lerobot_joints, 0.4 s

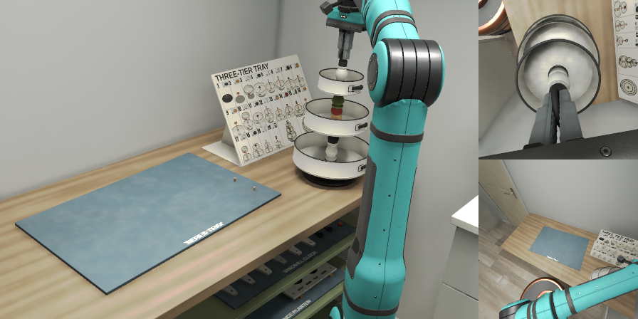R joints 0 -1 84 0 98 45, 630 0 1128, 0 0 -100, 71 71 0, 5. Camera -835 310 1497, 90 -2 -43, 0 -100 4
{"j1.pos": -0.1, "j2.pos": -1.4, "j3.pos": 83.7, "j4.pos": -0.1, "j5.pos": 97.7, "j6.pos": 44.9, "grip.pos": 5}

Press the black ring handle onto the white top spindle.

{"j1.pos": 0.0, "j2.pos": -1.5, "j3.pos": 83.6, "j4.pos": -0.1, "j5.pos": 97.9, "j6.pos": 44.9, "grip.pos": 41}
